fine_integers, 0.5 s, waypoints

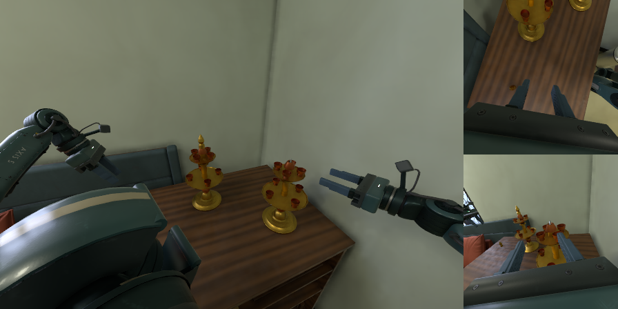R 564 160 343, 3 100 -7, 100 -3 0, 65. L 78 644 319, 41 -13 -90, -29 -96 0, 44. Base. Head 49 27. Camera 90 69 618, 59 67 -46, 75 -66 0
56433,16025,34252,-12850,-12497,-11946,6519,7791,64436,31893,29691,-4370,6724,4439,0,0,0,8487,4786

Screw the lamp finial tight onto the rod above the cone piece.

56436,16020,34265,-12846,-12496,-11946,6519,6055,75189,15328,31451,705,1235,4439,1,-1,-3,8485,4786
